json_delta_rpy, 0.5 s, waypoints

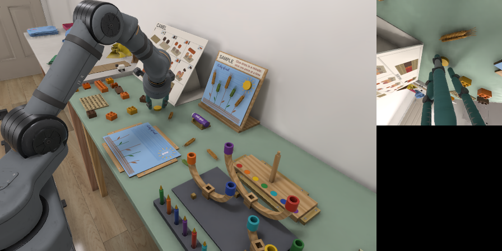R 603 408 768, 24 57 -79, -30 -73 -62, 50. Base. Camera 179 -456 1276, 47 69 -55, 83 -56 1

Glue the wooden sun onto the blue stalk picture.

{"arm": {"position": {"x": 1.1, "y": 1.8, "z": -2.8}, "rotation": {"roll": 0.1, "pitch": -0.2, "yaw": -0.1}, "grip": 0.29}, "base": {"forward": 0.0, "left": 0.1, "turn_left": 0.0}}
